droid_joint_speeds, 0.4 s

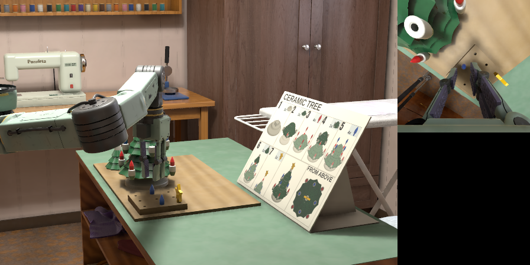R joints 66 98 -77 122 -76 96 21, 621 -26 86, 0 0 -100, 60 -80 0, 28. Torso joints 586. Base. Camera 61 -1482 535, 42 88 -22, 90 -43 0

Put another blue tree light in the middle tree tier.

[0.01, -0.02, -0.01, 0.01, -0.01, -0.01, -0.03, 0.77, 0.000, 0.000, 0.000, 0.000]
